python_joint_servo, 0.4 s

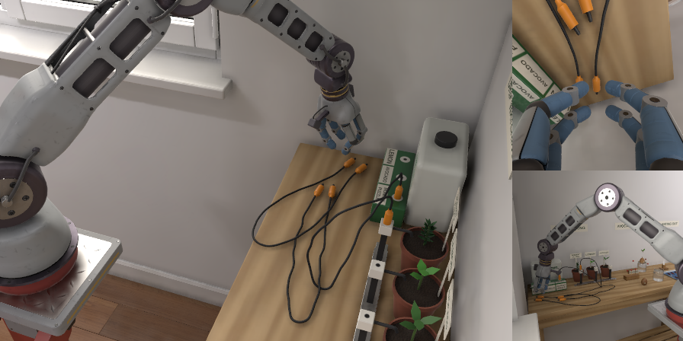R joints 41 46 84 0 34 -106, 808 -466 82, 20 -17 -97, 43 90 -8, 20, tips 18 -18 147, 18 18 147, -18 18 147, -18 -17 147. Torso joints 434. Base. Camera -199 -598 809, 73 25 -63, 33 -95 0
arm.servo_j([0.714, 0.805, 1.472, -0.005, 0.599, -1.848])
arm.gripper.move(0.020)
arm.move_thumb(0.018, -0.018, 0.147)
arm.move_index(0.018, 0.018, 0.147)
arm.move_middle(-0.018, 0.018, 0.147)
arm.move_ring(-0.018, -0.017, 0.147)
torso.move(0.434)
base.move(0.000, 0.000, 0.000)

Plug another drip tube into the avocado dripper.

arm.servo_j([0.724, 1.020, 1.150, -0.004, 0.980, -1.861])
arm.gripper.move(0.019)
arm.move_thumb(0.018, -0.019, 0.147)
